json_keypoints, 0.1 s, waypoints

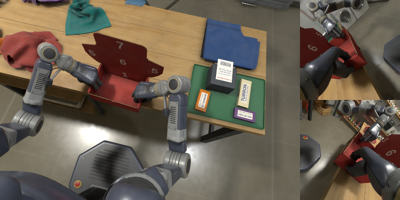R 423 -138 828, 0 11 -99, -10 99 11, 3, tips 18 39 123, 24 58 124, 6 56 123, -10 44 55, -22 42 51. L 437 94 829, 1 -10 -100, 6 99 -9, 5, tips 16 -38 122, 23 -58 124, 6 -58 123, -10 -44 56, -22 -42 50. Base. Camera 165 -201 1610, 33 3 -95, 23 -97 5
{"right": {"points": [423.5, -150.5, 947.6, 424.3, -149.1, 827.1, 422.0, -126.5, 829.5], "thumb": [18.0, 39.2, 122.9], "index": [23.9, 58.3, 124.5], "middle": [5.8, 55.9, 123.1], "ring": [-9.9, 43.7, 55.0], "little": [-22.1, 41.8, 50.8]}, "left": {"points": [436.1, 105.9, 948.9, 437.9, 106.9, 828.3, 436.4, 81.9, 830.6], "thumb": [16.0, -38.0, 122.4], "index": [23.2, -57.9, 124.1], "middle": [5.7, -58.3, 123.5], "ring": [-10.0, -44.1, 55.7], "little": [-22.2, -42.2, 50.4]}, "base": [0.0, 0.0, 0.000]}

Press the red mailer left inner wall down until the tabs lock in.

{"right": {"points": [423.2, -149.7, 940.5, 422.3, -147.3, 820.1, 420.4, -127.5, 822.1], "thumb": [20.1, 72.0, 105.5], "index": [21.1, 42.7, 118.1], "middle": [5.1, 42.9, 116.2], "ring": [-10.1, 43.1, 56.2], "little": [-21.4, 41.0, 51.5]}, "left": {"points": [439.2, 105.6, 941.7, 437.6, 104.5, 821.3, 436.6, 84.6, 823.2], "thumb": [16.9, -50.4, 117.9], "index": [22.7, -53.4, 122.3], "middle": [5.4, -55.3, 121.6], "ring": [-10.0, -42.6, 56.3], "little": [-21.4, -40.8, 51.8]}, "base": [-0.1, -0.2, 0.000]}
